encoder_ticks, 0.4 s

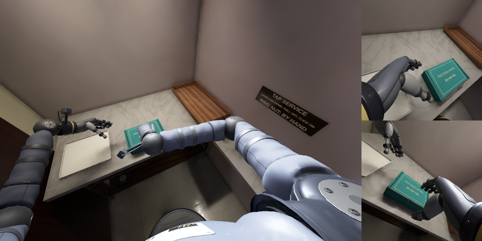R joints 61 17 -87 111 10 -86 81, 501 55 981, 26 6 -96, 95 19 27, 76, tips 15 1 124, 21 92 125, 4 93 125, -12 92 122, -27 94 107. L joints 38 36 -20 69 79 -70 17, 628 257 968, -19 -72 -67, -97 5 22, 96, tips 15 9 124, 21 -103 125, 4 -102 126, -12 -103 121, -28 -102 104. Torso joints 779. Base. Camera 126 -22 1489, 65 -18 -74, -27 -96 0
2740,2236,1063,3315,2165,1067,2967,76,15,1,124,21,92,125,4,93,125,-12,92,122,-27,94,107,2480,2455,1823,2830,2943,1256,2240,96,15,9,124,21,-103,125,4,-102,126,-12,-103,121,-28,-102,104,779,0,0,2048

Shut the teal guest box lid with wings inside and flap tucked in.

2741,2240,1065,3320,2169,1064,2964,76,15,1,124,21,92,125,4,93,125,-12,93,121,-27,94,108,2480,2457,1824,2832,2945,1252,2240,96,15,9,124,21,-102,125,4,-102,126,-12,-103,121,-28,-102,104,779,0,0,2048
